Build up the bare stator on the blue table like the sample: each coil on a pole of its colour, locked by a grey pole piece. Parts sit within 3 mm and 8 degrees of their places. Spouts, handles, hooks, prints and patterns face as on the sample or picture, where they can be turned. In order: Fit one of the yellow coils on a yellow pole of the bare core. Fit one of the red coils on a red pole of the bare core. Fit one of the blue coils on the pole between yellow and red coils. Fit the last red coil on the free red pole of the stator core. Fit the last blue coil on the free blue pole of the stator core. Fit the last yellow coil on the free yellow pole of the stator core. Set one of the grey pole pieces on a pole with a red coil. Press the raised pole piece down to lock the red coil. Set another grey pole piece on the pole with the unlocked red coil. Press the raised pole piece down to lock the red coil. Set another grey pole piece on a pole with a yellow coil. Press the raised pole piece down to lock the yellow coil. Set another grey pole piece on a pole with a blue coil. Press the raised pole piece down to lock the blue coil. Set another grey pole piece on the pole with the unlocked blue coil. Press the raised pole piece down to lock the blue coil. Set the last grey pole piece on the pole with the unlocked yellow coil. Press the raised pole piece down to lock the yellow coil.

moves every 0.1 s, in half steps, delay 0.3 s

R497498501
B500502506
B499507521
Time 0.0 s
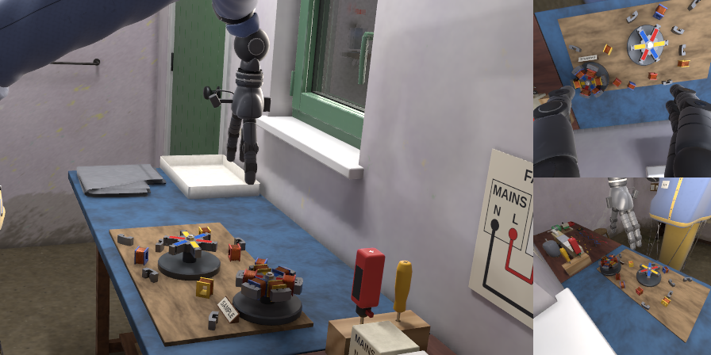C516 R495601614499600500480500598152t500408677i515590678m485590678e487484509

B498512537
B498516549
B498518553
B498516548
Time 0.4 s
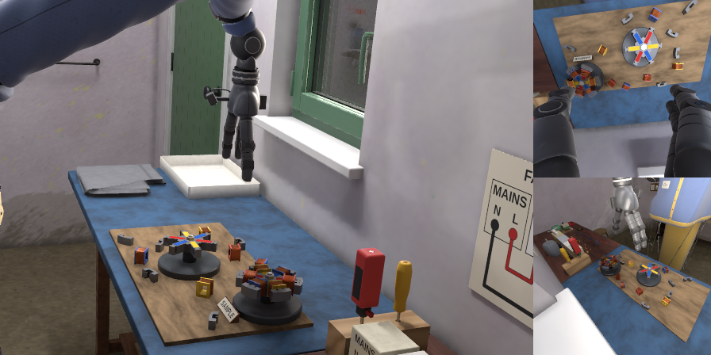C516 R489601626499600500474499597152t500408677i515590678m485590678e488485521

B498512535
B499506517
hold
hold
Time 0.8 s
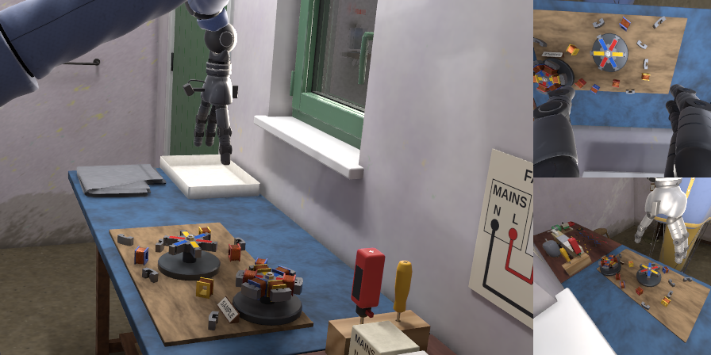C516 R473601654500600499461501592152t500408677i515590678m485590678e487484548

hold
hold
hold
hold
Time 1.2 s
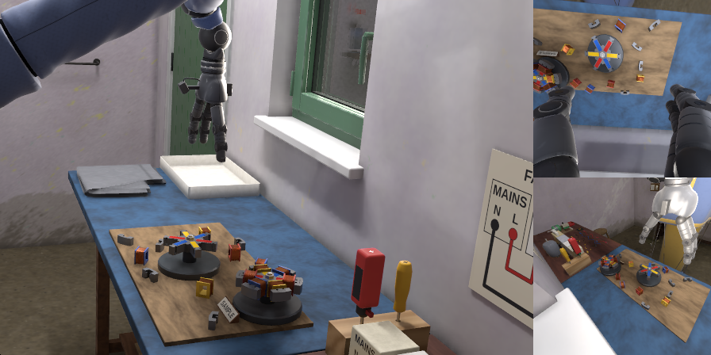C516 R472601654499600500460500592152t500408677i515590678m485590678e487484549

hold
hold
R495510509t500507500i500493500m500493500
R490524521500496500500t500512500i500488500m500488500
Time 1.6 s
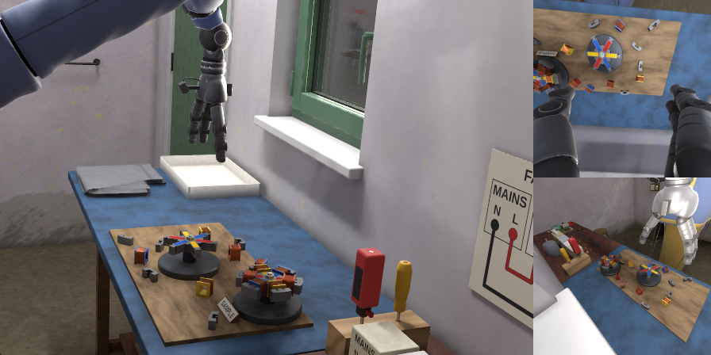C516 R472601654499600500460500592152t500408677i515590678m485590678e487484549

R488544537500490500500t500511500i500489500m500489500
R484562550501482498500t500509499i500490499m500490499
R482574555501478498500t500507500i500489500m500489500e490542568
R480578554500476497500t500506500i500489500m500489500
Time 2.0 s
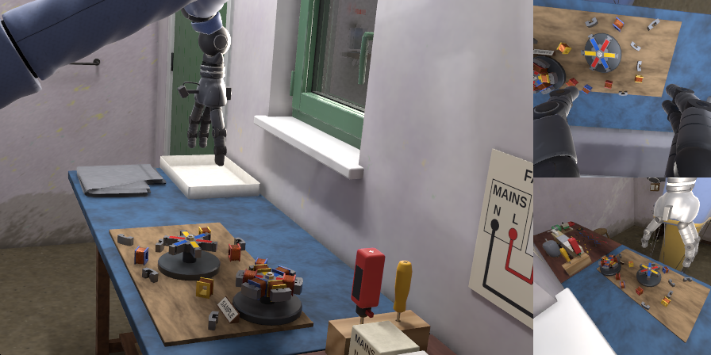C516 R471607658499600500457500590138t500419677i515579679m485579679e487488554

R483578551501476498500t500506500i500488500m500488500
R485574542501482498500t500507500i500489500m500489500
R490556528501490498500t500507500i500489500m500489500
R493534515t500508500i500488500m500488500e499524520
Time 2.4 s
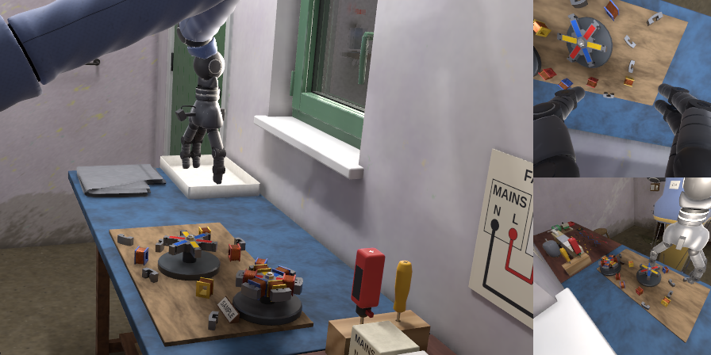C516 R468624670500600499442501581117t500427677i515566678m485566678e484498569

R496514505t500508500i500488500m500488500e500510506
R497502500t500509500i500488500m500488500
Rt500509500i500488500m500488500
Rt500510500i500488500m500488500
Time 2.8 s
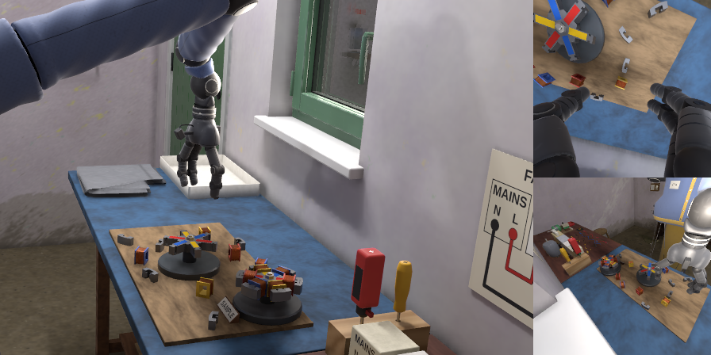C516 R466633674500600499438501579094t500436677i515552678m485552678e483503575

Rt500509500i500488500m500488500
Rt500510500i500488500m500488500
Rt500511500i500494500m500494500
Rt500512500i500495500m500495500
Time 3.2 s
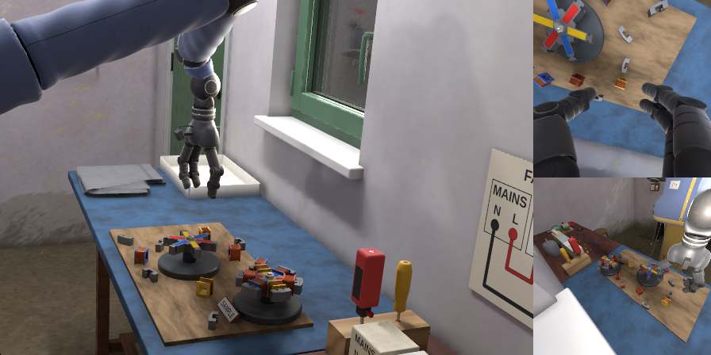C516 R466633674500600500438500579069t500447677i515539678m485539678e483503575

Rt500512500
Rt500501500
Rt500506498i500494498m500494498
R496496502t500505500i500499500m500499500
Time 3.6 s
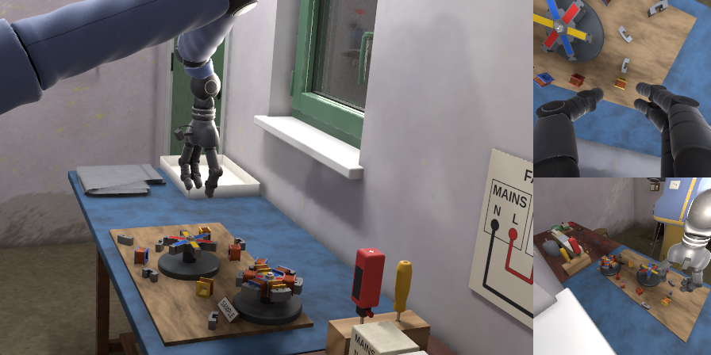C516 R466633674500600500438500579047t500461677i515531678m485531678e483503574

Rt500506499i500497499m500497499
Rt500510498i500494499m500494499
Rt500501500i500501500m500501500
Rt500500501i500504501m500504501
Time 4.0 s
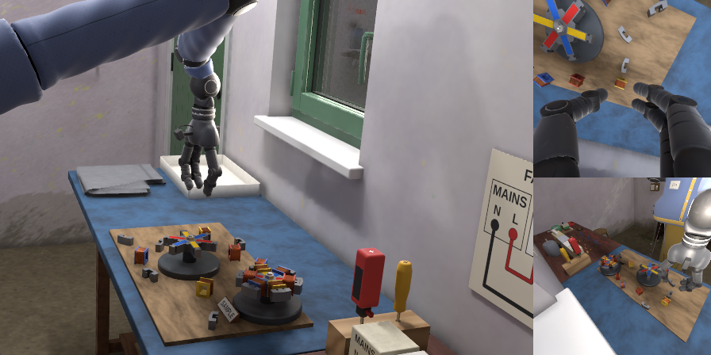C516 R466633674500600500438500579039t500467676i515528678m485528678e483503575

R498508499t500499501i500503501m500503501
R498526499
R500542500500498500500
R502550501t500501500
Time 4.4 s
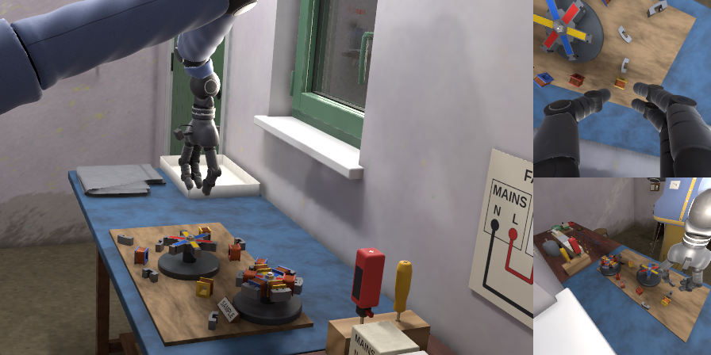C516 R466634674500600500438500579037t500469676i515529678m485529678e483504575

R500546500
R498534499501500498500e505522507
R497518500
hold
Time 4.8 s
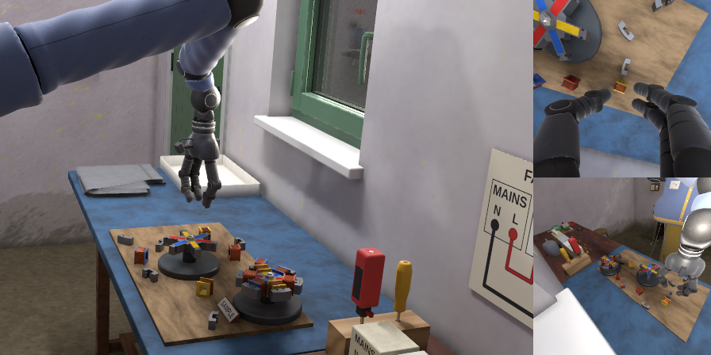C516 R467644674500600500438500578035t500470676i515528678m485528678e485511577

R497500500
hold
hold
hold
R499512502500502500500
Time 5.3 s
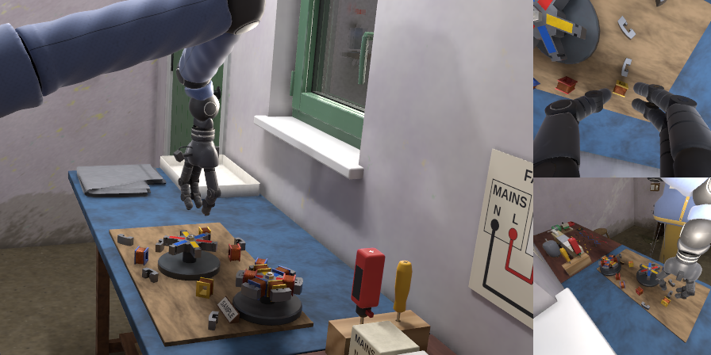C516 R467647674500600500438500578035t500470676i515528678m485528678e485512577

R500530500500504500500
R502546501
R502554501
R499552502500500500500e502538513
R499544502e501530511
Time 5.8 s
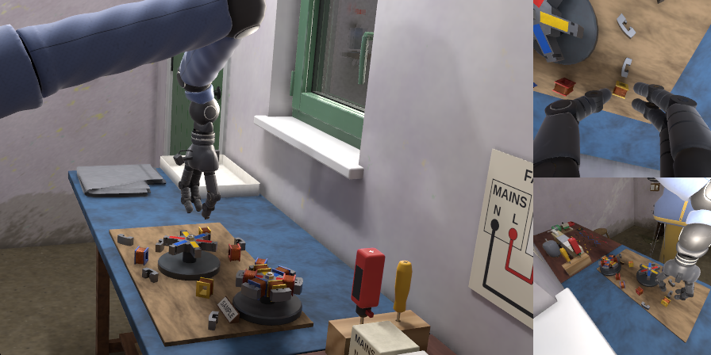C516 R467652674500600500439500579035t500470676i515528678m485528678e486517578

R497532500
R498520499
R498508499
hold
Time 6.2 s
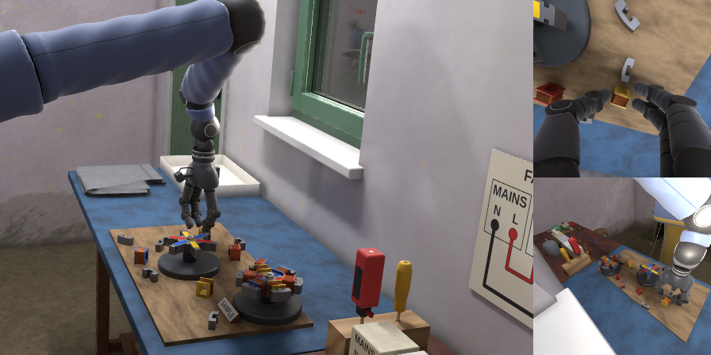C516 R467663675500600500439500579035t500470676i515528678m485528678e486523581

hold
hold
hold
R498494499
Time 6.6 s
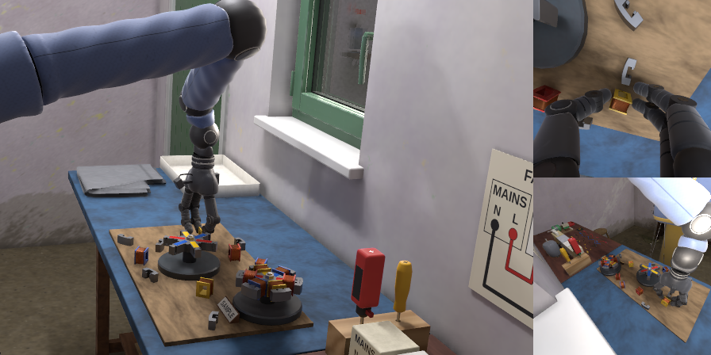C516 R467665675500600500439500579035t500470676i515528678m485528678e487524581

R498492499
R497494500
R497496500
hold
hold
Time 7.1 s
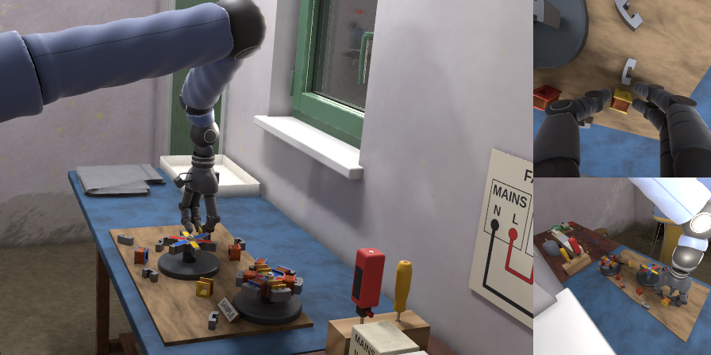C516 R467664674500600500439500579035t500470676i515528678m485528678e487524581

hold
Rt500504500i500495500m500495500
hold
Rt500504500i500495500m500495500
Rt500504500i500495500m500495500
Rt500503499i500498499m500497499
Rt500512496i500492497m500491497
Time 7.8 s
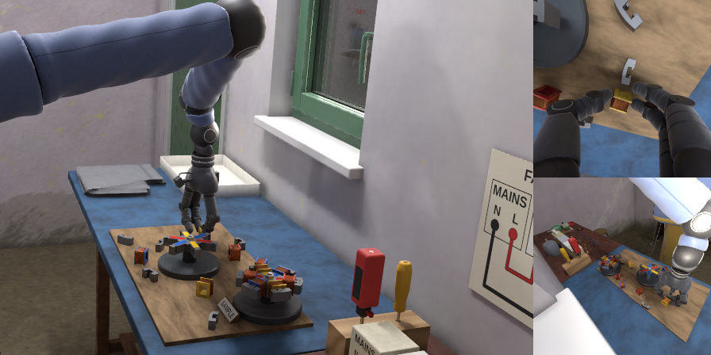C516 R467664674500600500439500579028t500473676i515524678m485524678e487524581

Rt500519492i500487495m500485494
Rt500520492i500487495m500483494
R497488497t500518493i500490497m500479493
R498470493t500515495i500495499
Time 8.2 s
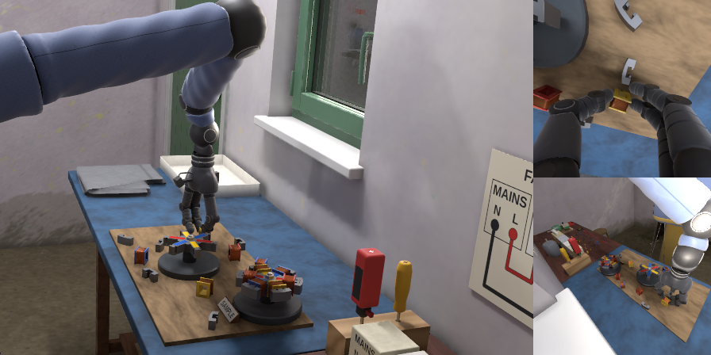C516 R467664674500600500439500579022t500477676i515518676m485524678e487524581

R504446477500496500500t500513495i500499500
R507426451500490500500t500511496i500501501m500480494e514442449
R511422425500476500500t500509497i500503501m500482494e518428429
R514430409499458502500t500507498i500504502m500483495e520428417
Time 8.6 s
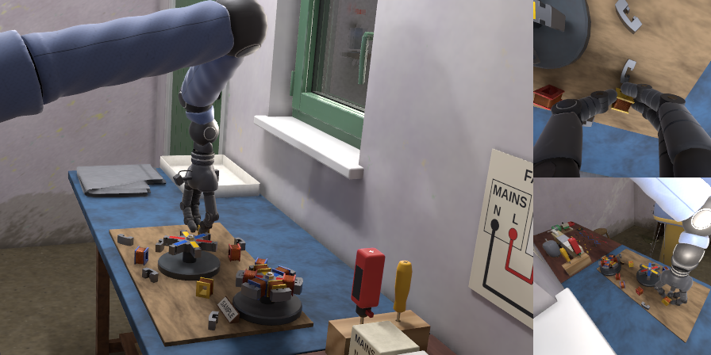C516 R467660673500600500439500579013t500481675i515507673m485527679e488519577

R516444404499444502500t500506498i500504502m500484495e518434416
R516456404499434502500t500506498i500504501e513438417
R515466405499428502500t500506498i500503501m500486496e509442418
R516474406497426503500t500506498m500485495e508452423
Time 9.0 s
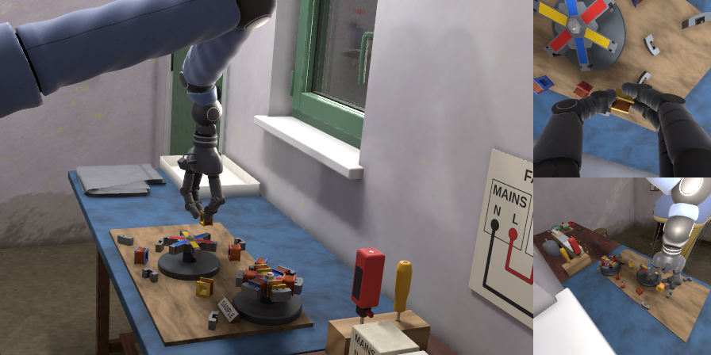C516 R471645656500600501422500562016t500480675i515510674m485526679e492503559

R515480408497426503500t500506498e505456426
R512488411500426503500e502462429
R512494411502424501500e502468429
R512502411500422500500t500508497m500485495e507480433
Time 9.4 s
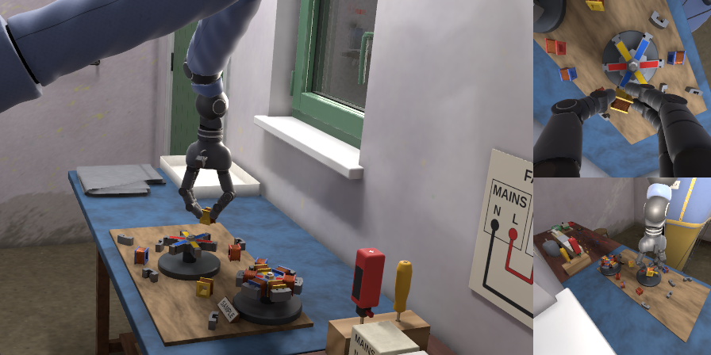C516 R474638635499600501401498512018t500478676i515513675m485525679e493490541

R510520417499428502500e527520431
R505540429500436503500e537548437
R501554449500452500500e540566455
R495552481500476500500t500509497i500499500m500484495e534570487
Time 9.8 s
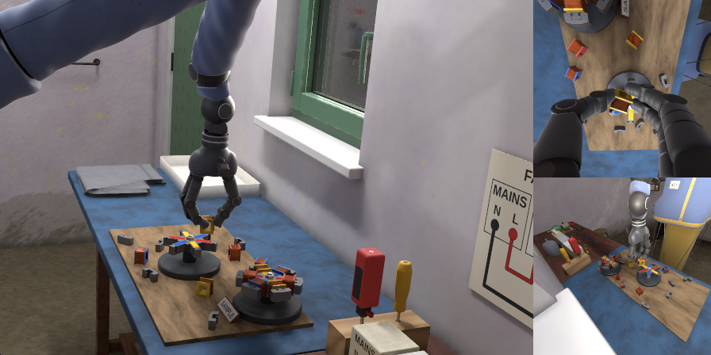C516 R478638615497600501411498455018t500478676i515513675m485525678e495487525

R490542502
R491528511
R492514506
R495504503
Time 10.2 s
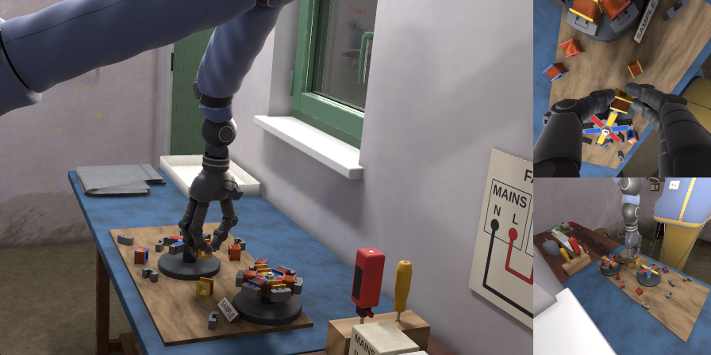C516 R478649606496600500427497431018t500478676i515513675m485525678e502499520

Rt500508497m500485495
hold
hold
hold
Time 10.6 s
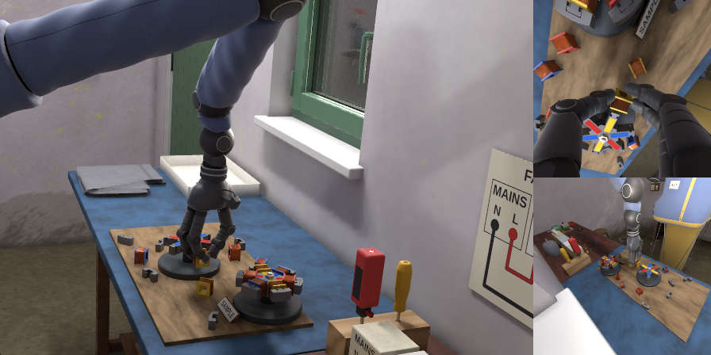C516 R477653607496600500427497432018t500478676i515512675m485525678e503501522

hold
R496496505
R494496510498502499500
R491498514497502500500
R491498514497502500500
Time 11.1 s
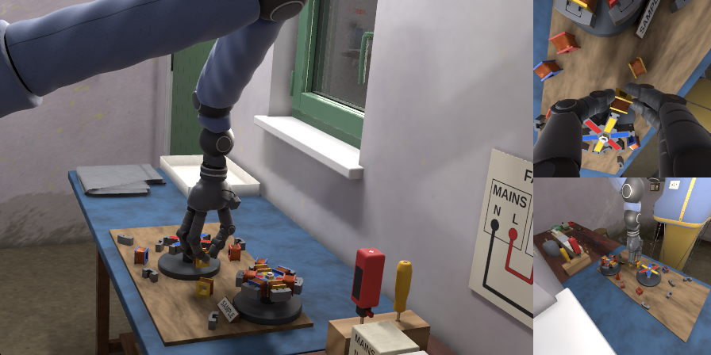C516 R477653608496600500427497432018t500478676i515512675m485525678e503501522

R494498513
R493498515
R490498518
R488498524
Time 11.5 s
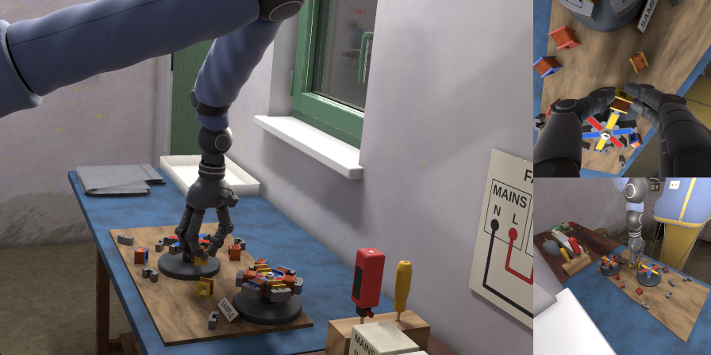C516 R476652610496600499426496433018t500478676i515512675m485525678e502501526

R487498528
R487498528
R489498522e496502520
R491498516e497500516
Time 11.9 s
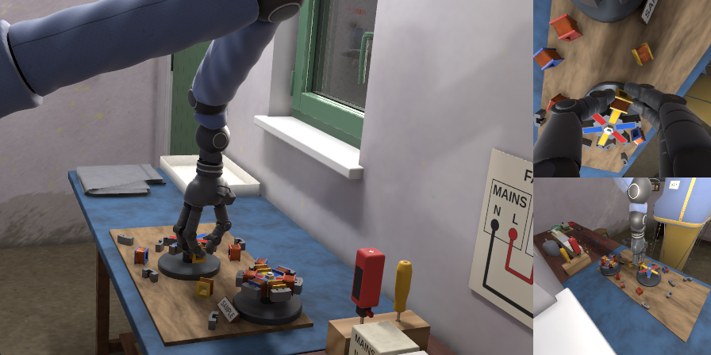C516 R474653615496600499426496433018t500478676i515512675m485525678e501502531

R495496509
hold
hold
Rt500506499m500488497
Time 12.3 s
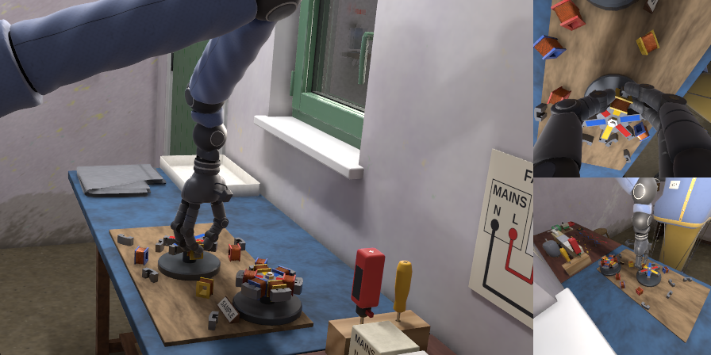C516 R472653619496600499426496433018t500478676i515512675m485525678e500502535

Rt500502500m500496499
R496496499t500499500i500501500m500501500
R494494498t500498499i500502500m500502500
R500482497t500497499i500504500m500503499
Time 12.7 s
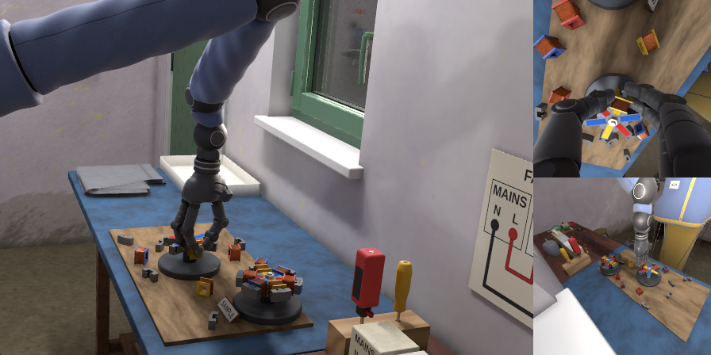C516 R472653619496600499426496433019t500477676i515512675m485525679e501502535

R513470498t500497499i500505500m500504499
R541464495500496497500m500504500
R570468491500494497500t500498500i500509501m500500501
R590482489500490497500t500498501i500509502m500498500e500488472
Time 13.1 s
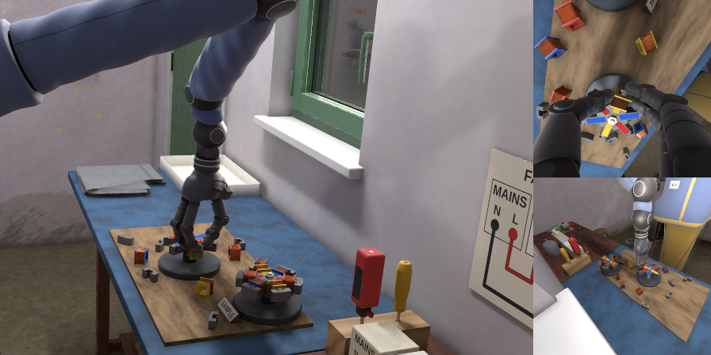C516 R473649618496600499426496433025t500474676i515515675m485528678e500500532

R598496489501488496500i500508502e503500474
R591510491501488496500i500505502e520534470
R577518492501490496500e526550472
R556524492501494496500
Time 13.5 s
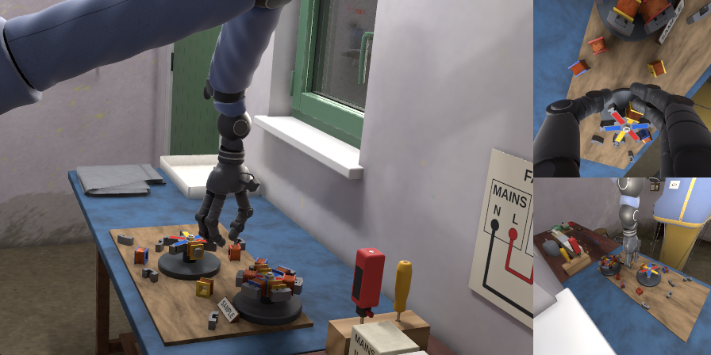C516 R492645616498600499431498428032t500472676i515524677m485528678e500497526

R532526496i500501500
R514520502
R504516501
hold
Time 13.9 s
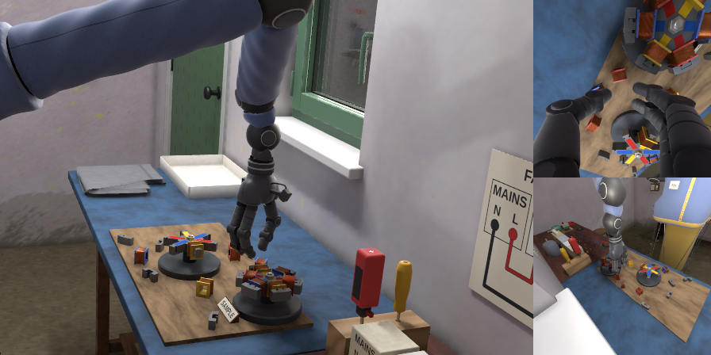C516 R506651614500600500435500424033t500471676i515527678m485528678e504505522

hold
hold
hold
hold
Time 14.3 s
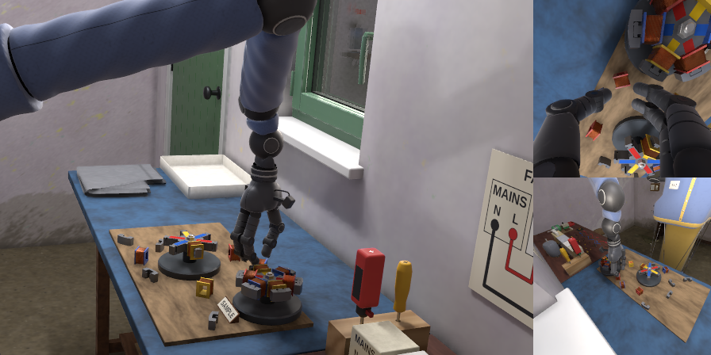C516 R507653614500600500435500424034t500471676i515527678m485528678e505506522

R497512500t500499500i500501500m500501500e511530496
R497528500e521556491
R497538503500502500500e519556495
R499538502
R496530502
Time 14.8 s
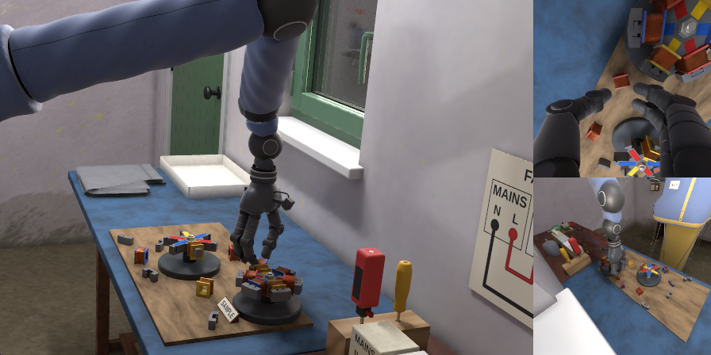C516 R507656614500600500435500424035t500471676i515528678m485528678e507512521

R496518502
R497508500
hold
hold
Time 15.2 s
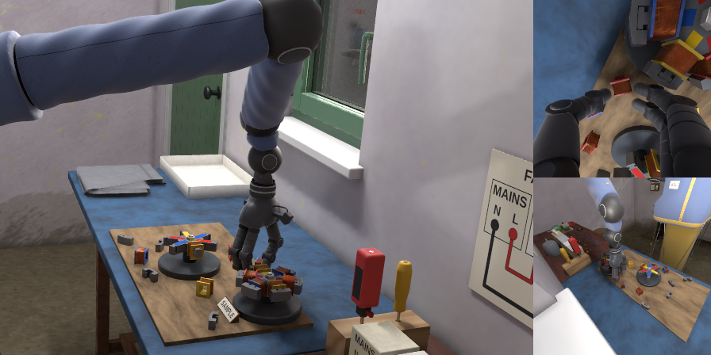C516 R507664614500600500434500425035t500470676i515528678m485529678e508518523

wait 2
Rt500505500i500495500m500495500
hold
Rt500505500m500495500
Rt500505500i500495500m500495500
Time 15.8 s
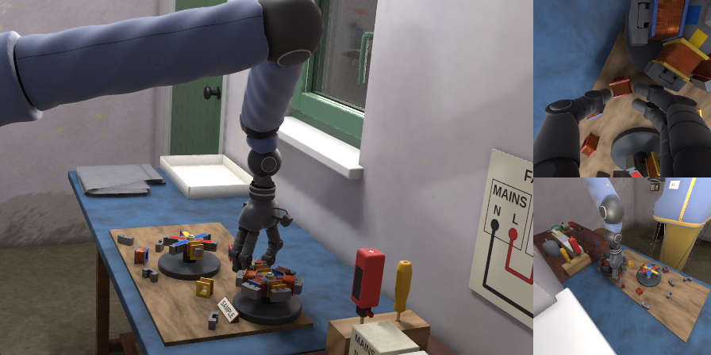C516 R507664614500600500434500425035t500470676i515528678m485528678e508518523

Rt500504499i500497499m500497499
Rt500512496i500490497m500492497
Rt500519492i500484494m500487495
hold
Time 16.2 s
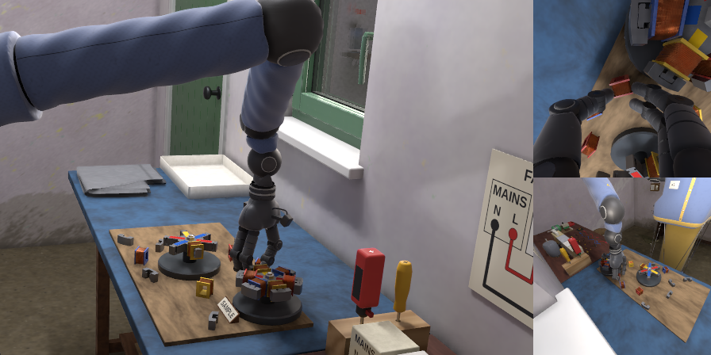C516 R507664614500600500434500425025t500475677i515524678m485522678e508518523

R496488502t500516494i500481494m500492498
R490470502t500513496m500497500
R474446509t500511496i500481494m500500501
R449426517500498500500t500509497i500483495m500502501e485454506
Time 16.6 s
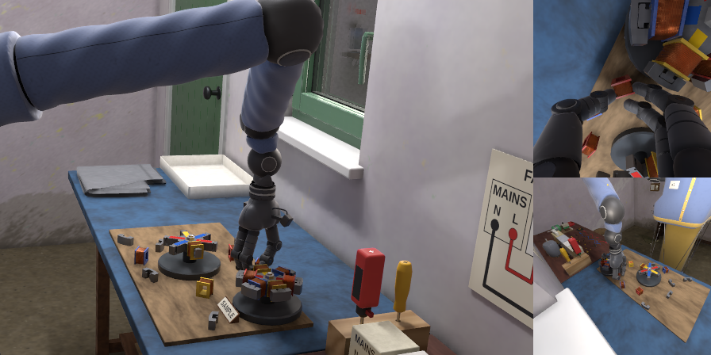C516 R507664614500600500434500425016t500480675i515526678m485511674e508518522

R423422524498496499500t500507497i500485495m500504501e479448522
R405430529497494500500t500505498i500486496m500504501e480456530
R395442534497492500500i500487496m500504501e479464540
R391452536497490500500t500505499i500485496e477468549
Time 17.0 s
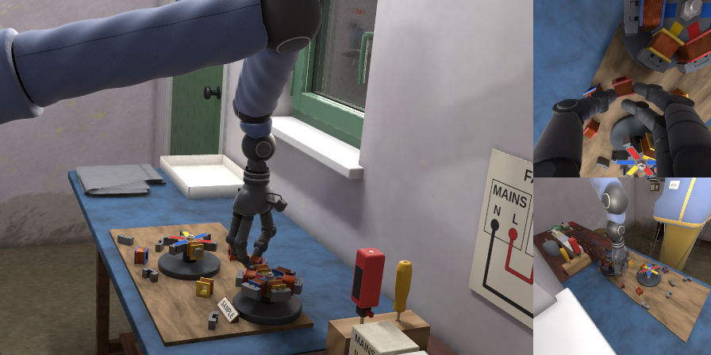C516 R499651617501600500435500424015t500480675i515527679m485510674e505508524

R387464535496488502500t500507498i500485495e477476559
R384470538497486503500t500508497i500484495m500499500e474482565
R381482539497486503500t500510497e473490572
R381496539496486502500t500509497i500486496m500499500e473500582
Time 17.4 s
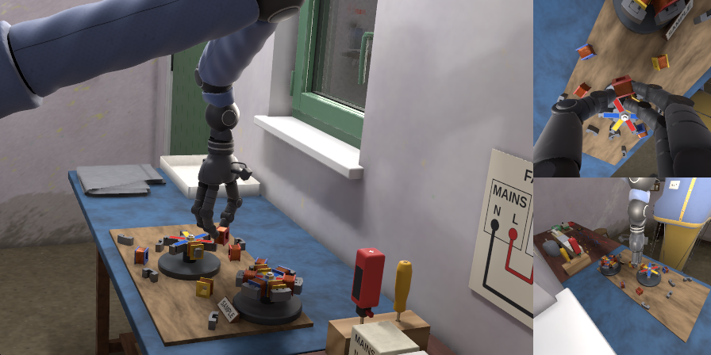C516 R476640624501600499440500420019t500478676i515525679m485514675e499500535

R391516539497486500500e476514584
R408542535499488502500t500508497i500488496m500501500e481534581
R438556524499492502500t500507498m500501501e491546563
R477554512e503544534
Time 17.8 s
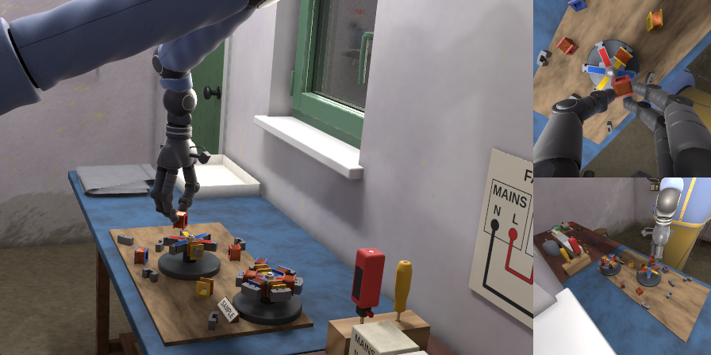C516 R450637632501600496449497414018t500478676i515525679m485513675e493499553

R500542503i500487496m500501501e509534511
R506528500t500507498i500488497e510524501
R503514500t500506498i500489497m500501500
R502504501
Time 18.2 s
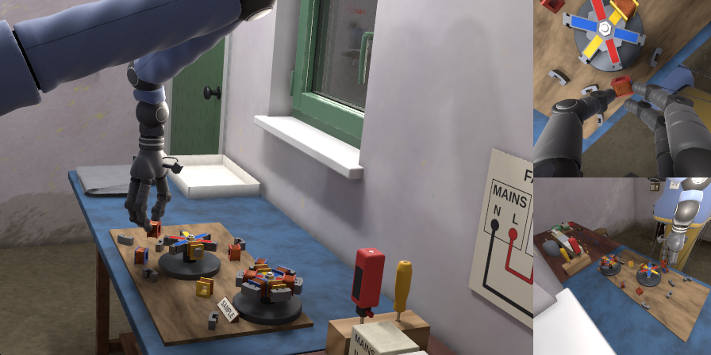C516 R441649636501600495453496412019t500478676i515525678m485514676e492507563

Rt500505498i500490497m500502500
hold
Ri500489496
Rt500507498i500488496m500499500
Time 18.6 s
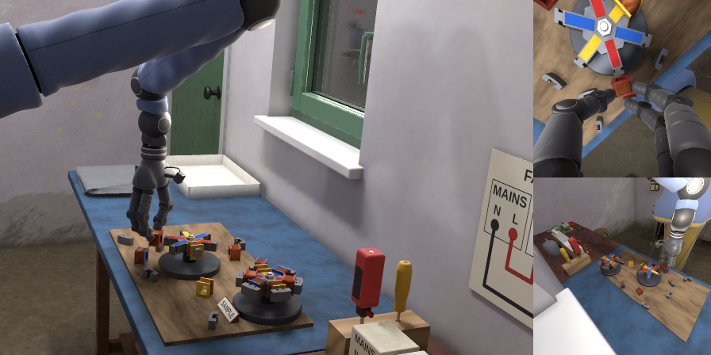C516 R441652636501600496454496412020t500478676i515525679m485515676e492509563

Rt500508497i500487496m500498499
R497498500t500510497i500486496m500497499
hold
R501498498
